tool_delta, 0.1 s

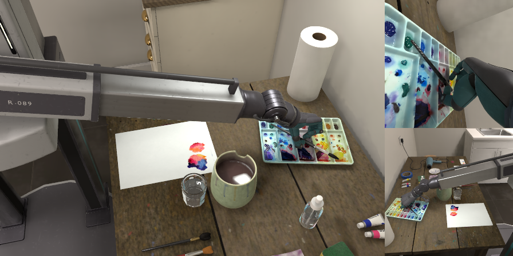R 338 862 671, 35 87 -34, 69 0 72, 4, tips 18 31 104, 18 65 105, 7 35 84, -9 29 74, -18 31 65. Camera 887, -1 76 65, 100 1 0

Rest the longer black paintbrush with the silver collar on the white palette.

R497500495500500500501t500501500i500499500m500501502r500501503l500501503
